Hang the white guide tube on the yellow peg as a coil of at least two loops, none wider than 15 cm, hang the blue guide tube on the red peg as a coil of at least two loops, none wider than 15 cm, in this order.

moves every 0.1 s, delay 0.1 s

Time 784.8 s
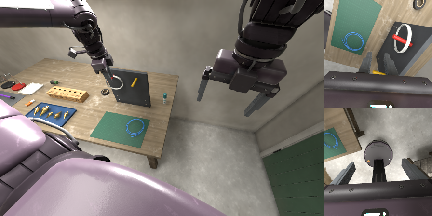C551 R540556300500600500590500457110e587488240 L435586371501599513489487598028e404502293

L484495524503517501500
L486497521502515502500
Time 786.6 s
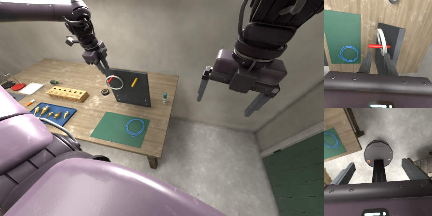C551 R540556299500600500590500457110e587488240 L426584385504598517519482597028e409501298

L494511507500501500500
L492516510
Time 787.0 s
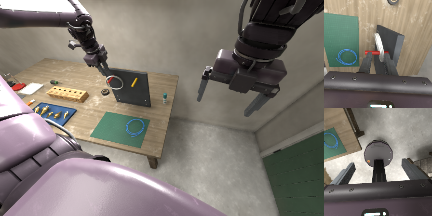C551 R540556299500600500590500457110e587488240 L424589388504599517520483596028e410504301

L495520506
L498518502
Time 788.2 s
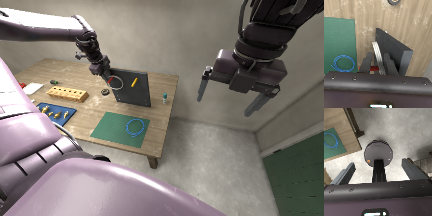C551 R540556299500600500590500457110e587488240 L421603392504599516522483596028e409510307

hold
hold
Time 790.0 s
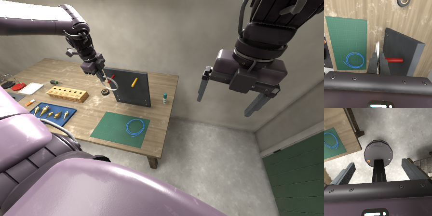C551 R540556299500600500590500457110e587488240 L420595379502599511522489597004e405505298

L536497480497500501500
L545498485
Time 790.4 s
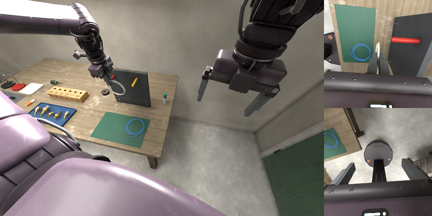C551 R541556300500600500590500457110e587488240 L435594370501600507522493597004e407503297

L535499491
L524499493
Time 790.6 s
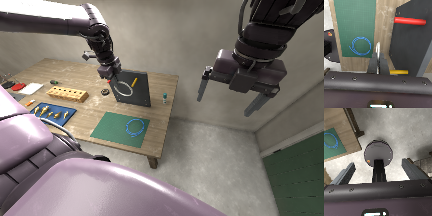C551 R540556299500600500590500457110e587488240 L444594367501600507522493597004e409502299

L515499495
L507499497
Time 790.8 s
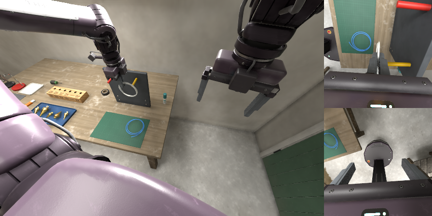C551 R540556299500600500590500457110e587488240 L450594366501600507522493597004e411501300

hold
hold
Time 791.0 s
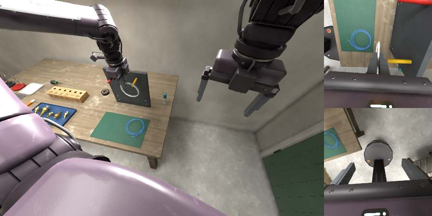C551 R540556299500600500590500457110e587488240 L452594366501600507522493597004e411501300

hold
L501499502
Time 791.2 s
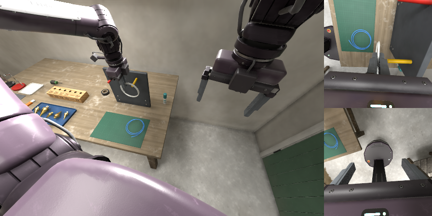C551 R540556299500600500590500457110e587488240 L452594366501600507522493597004e411501300

L503499507501500500500
L504501515
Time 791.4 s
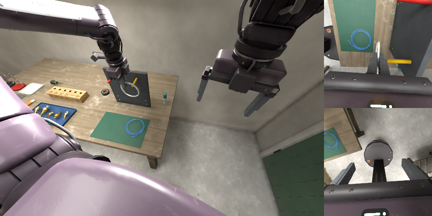C551 R540556299500600500590500457110e587488240 L452594367501600507522493597004e412501301

L506502522501500500500
L507503527e518507520
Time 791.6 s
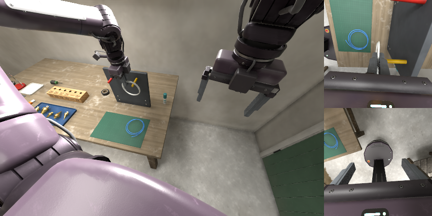C551 R540556300500600500590500457110e587488240 L453595371501600507522493597004e414501303

L507504528502500499500e516511521
L505508523
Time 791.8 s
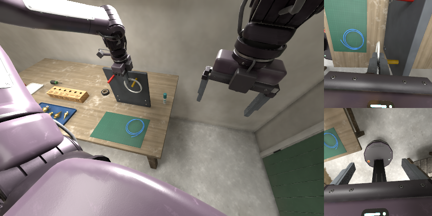C551 R540556300500600500590500457110e587488240 L455596378501600507522492597004e418502307

L504510515
L503510507
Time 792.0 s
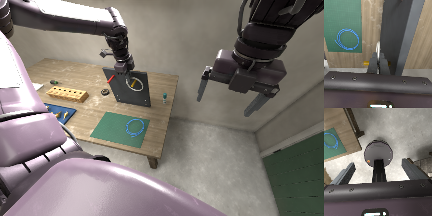C551 R540556299500600500590500457110e587488240 L456598382502600508522491597004e420504310

L502510502
L500507499
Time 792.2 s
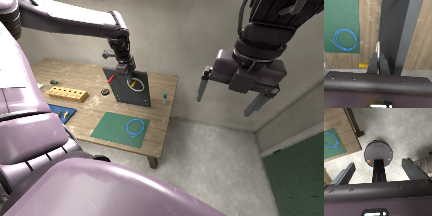C551 R540556299500600500590500457110e587488240 L456601384502600509522491597004e422506312

L500504499500500500515
L500502499
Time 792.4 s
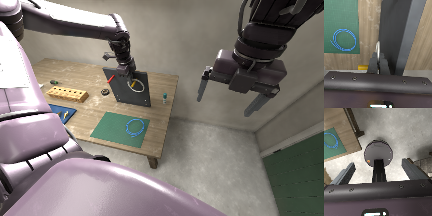C551 R540556299500600500590500457110e587488240 L456603384502600509522491597004e422507313

hold
hold
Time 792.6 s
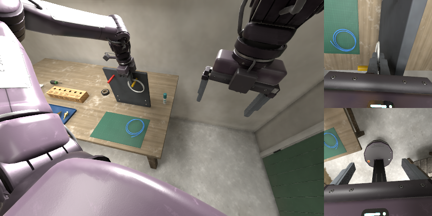C551 R540556299500600500590500457110e587488240 L456603384502600509522491597004e422507313

hold
hold
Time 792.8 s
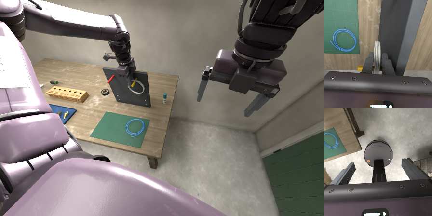C551 R540556299500600500590500457110e587488240 L456603384502600509522491597019e422507313

hold
hold
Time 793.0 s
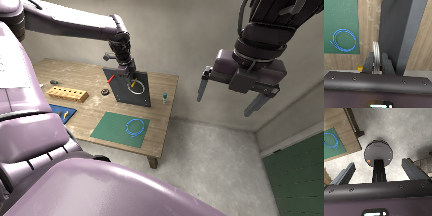C551 R540556299500600500590500457110e587488240 L456603384502600509522491597019e422507313

hold
hold
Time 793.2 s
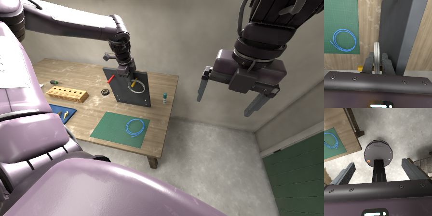C551 R540556299500600500590500457110e587488240 L456603384502600509522491597019e422507313

hold
hold
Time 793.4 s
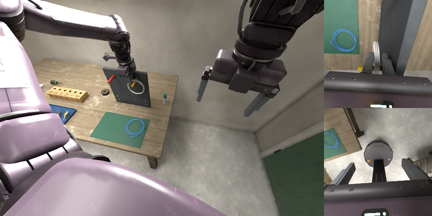C551 R540556299500600500590500457110e587488240 L456603384502600509522491597019e422507313

hold
hold
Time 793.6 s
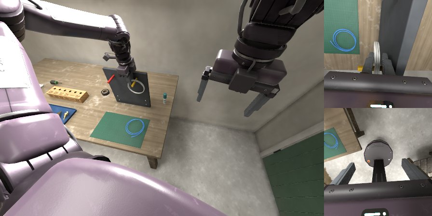C551 R540556299500600500590500457110e587488240 L456603384502600509522491597019e422507313

hold
hold
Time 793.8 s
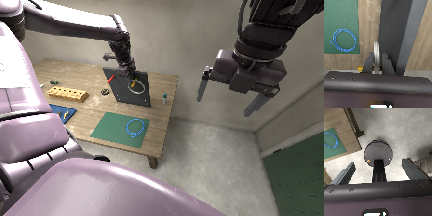C551 R540556299500600500590500457110e587488240 L456603384502600509522491597019e422507313

hold
L501498498
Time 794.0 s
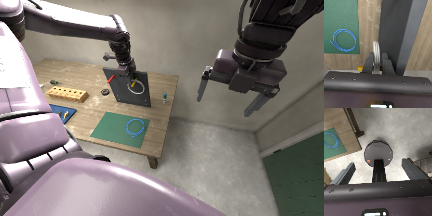C551 R540556299500600500590500457110e587488240 L456603384502600509522491597019e422507313

L501496498
L500492497
